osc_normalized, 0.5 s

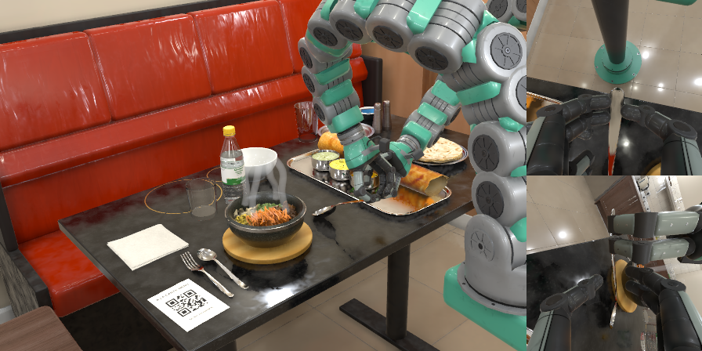R 492 155 106, -22 91 -36, 32 42 85, 30, tips 0 -24 145, 12 23 147, -12 23 147. L 424 181 116, -41 -22 -89, -28 95 -11, 11, tips 0 17 129, 12 -12 131, -12 -12 131. Camera -463 977 711, 80 -44 -41, -51 -86 -7

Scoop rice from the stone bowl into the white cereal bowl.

[-0.012, 0.055, -0.026, 0.000, 0.000, 0.000, 0.52, 0.000, 0.000, 0.000, 0.000, 0.000, 0.000, 0.000, 0.000, 0.000, 0.000, 0.000, 0.000, 0.000, 0.000, 0.000, 1.00, 0.000, 0.000, 0.000, 0.000, 0.000, 0.000, 0.000, 0.000, 0.000]
